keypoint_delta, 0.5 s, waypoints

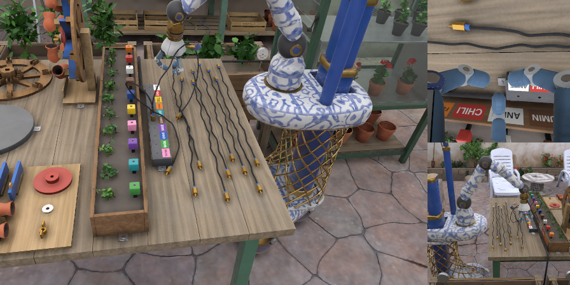R -104 707 1305, -7 98 16, -41 11 -91, 26, tips 0 -21 132, 18 11 133, -18 10 133. Base. Camera 805, 6 63 77, 100 -9 0

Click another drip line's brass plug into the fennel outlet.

R493536598489460574519492576t500501499i500500500m500500500 B500500500
